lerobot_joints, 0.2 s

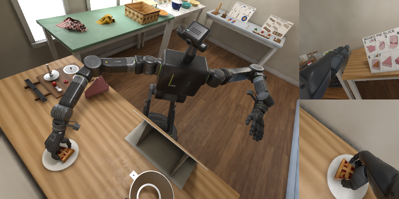R joints 96 74 -105 67 96 -39 20, 548 -584 858, 7 20 -98, 92 -40 -1, 36, tips 15 11 124, 15 81 126, 6 45 64, -10 42 57, -22 41 52. L joints 85 115 -72 131 128 -29 -11, 360 330 1056, 33 -47 -82, -86 21 -46, 29, tips 55 -104 74, 27 -143 97, 5 -153 102, -18 -145 98, -40 -123 85. Torso joints 240. Base. Camera 809 -262 1676, -66 9 -75, -7 98 18
{"right_j1.pos": 96.1, "right_j2.pos": 74.4, "right_j3.pos": -105.1, "right_j4.pos": 67.4, "right_j5.pos": 95.6, "right_j6.pos": -39.0, "right_j7.pos": 20.1, "right_grip.pos": 38, "right_thumb_x.pos": 14.8, "right_thumb_y.pos": 11.5, "right_thumb_z.pos": 124.4, "right_index_x.pos": 14.7, "right_index_y.pos": 80.9, "right_index_z.pos": 125.6, "right_middle_x.pos": 6.2, "right_middle_y.pos": 44.9, "right_middle_z.pos": 64.2, "right_ring_x.pos": -10.3, "right_ring_y.pos": 42.3, "right_ring_z.pos": 57.1, "right_little_x.pos": -21.7, "right_little_y.pos": 40.9, "right_little_z.pos": 51.9, "left_j1.pos": 84.6, "left_j2.pos": 114.7, "left_j3.pos": -72.5, "left_j4.pos": 131.3, "left_j5.pos": 128.5, "left_j6.pos": -29.2, "left_j7.pos": -11.3, "left_grip.pos": 31, "left_thumb_x.pos": 55.3, "left_thumb_y.pos": -103.8, "left_thumb_z.pos": 74.2, "left_index_x.pos": 26.6, "left_index_y.pos": -143.2, "left_index_z.pos": 97.1, "left_middle_x.pos": 4.5, "left_middle_y.pos": -153.4, "left_middle_z.pos": 101.8, "left_ring_x.pos": -17.8, "left_ring_y.pos": -144.5, "left_ring_z.pos": 97.8, "left_little_x.pos": -39.7, "left_little_y.pos": -123.0, "left_little_z.pos": 85.4, "t1.pos": 239.7, "forward.pos": 0.0, "left.pos": 0.0, "turn_left.pos": 0.0}

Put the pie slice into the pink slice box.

{"right_j1.pos": 96.1, "right_j2.pos": 74.4, "right_j3.pos": -105.1, "right_j4.pos": 67.4, "right_j5.pos": 95.6, "right_j6.pos": -39.1, "right_j7.pos": 20.1, "right_grip.pos": 53, "right_thumb_x.pos": 14.8, "right_thumb_y.pos": -0.5, "right_thumb_z.pos": 124.4, "right_index_x.pos": 14.7, "right_index_y.pos": 93.9, "right_index_z.pos": 125.6, "right_middle_x.pos": 6.2, "right_middle_y.pos": 43.9, "right_middle_z.pos": 71.2, "right_ring_x.pos": -10.3, "right_ring_y.pos": 41.3, "right_ring_z.pos": 61.1, "right_little_x.pos": -21.7, "right_little_y.pos": 39.9, "right_little_z.pos": 55.9, "left_j1.pos": 84.6, "left_j2.pos": 114.7, "left_j3.pos": -72.5, "left_j4.pos": 131.3, "left_j5.pos": 128.5, "left_j6.pos": -29.3, "left_j7.pos": -11.3, "left_grip.pos": 31, "left_thumb_x.pos": 55.3, "left_thumb_y.pos": -103.8, "left_thumb_z.pos": 74.2, "left_index_x.pos": 26.6, "left_index_y.pos": -142.7, "left_index_z.pos": 96.9, "left_middle_x.pos": 4.7, "left_middle_y.pos": -152.7, "left_middle_z.pos": 102.2, "left_ring_x.pos": -17.7, "left_ring_y.pos": -144.7, "left_ring_z.pos": 97.6, "left_little_x.pos": -39.6, "left_little_y.pos": -123.0, "left_little_z.pos": 85.4, "t1.pos": 239.7, "forward.pos": 0.0, "left.pos": 0.0, "turn_left.pos": 0.0}
